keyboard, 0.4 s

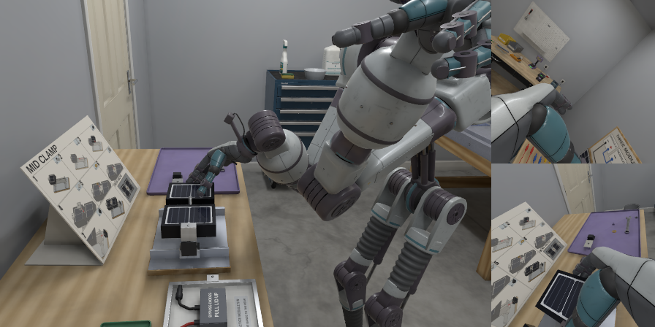R -119 472 943, -59 70 -40, -31 25 92, 109, tips 22 -7 153, 30 123 155, 6 122 155. L 157 34 423, -87 24 -43, -44 1 90, 119, tips 21 14 152, 30 -130 154, 6 -130 154. Base. Camera 612, 1 39 92, 100 -3 0

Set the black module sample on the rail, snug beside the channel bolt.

R> d1 s5 x1
